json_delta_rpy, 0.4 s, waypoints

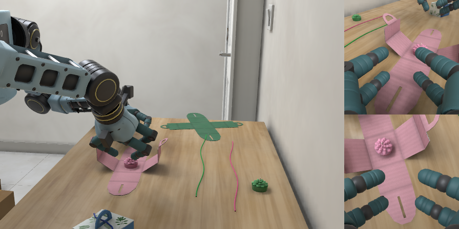R 470 -77 920, 14 57 -81, 97 -24 0, 33, tips 19 -25 109, 19 25 110, -19 24 109, -19 -24 109. L 444 104 898, 48 -85 -21, -87 -49 1, 32, tips 19 24 131, 19 -24 131, -19 -24 131, -19 24 131. Base. Camera 657 -867 1237, -11 96 -27, 99 12 1

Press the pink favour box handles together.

{"right": {"position": {"x": -0.6, "y": -1.9, "z": -11.6}, "rotation": {"roll": 6.8, "pitch": -1.7, "yaw": -0.2}, "thumb": {"thumb_x": 0.0, "thumb_y": 0.0, "thumb_z": -0.1}, "index": {"index_x": 0.0, "index_y": 0.0, "index_z": -0.1}, "middle": {"middle_x": 0.0, "middle_y": -0.3, "middle_z": -0.7}, "ring": {"ring_x": 0.0, "ring_y": 0.3, "ring_z": -0.7}}, "left": {"position": {"x": -6.8, "y": -6.1, "z": -1.7}, "rotation": {"roll": 2.9, "pitch": 1.2, "yaw": -2.6}, "grip": 0.76, "thumb": {"thumb_x": 0.0, "thumb_y": 30.4, "thumb_z": 0.1}, "index": {"index_x": 0.0, "index_y": -30.6, "index_z": 0.1}, "middle": {"middle_x": 0.0, "middle_y": -30.1, "middle_z": 0.1}, "ring": {"ring_x": 0.0, "ring_y": 30.1, "ring_z": 0.1}}, "base": {"forward": -0.1, "left": 0.0, "turn_left": 0.0}}
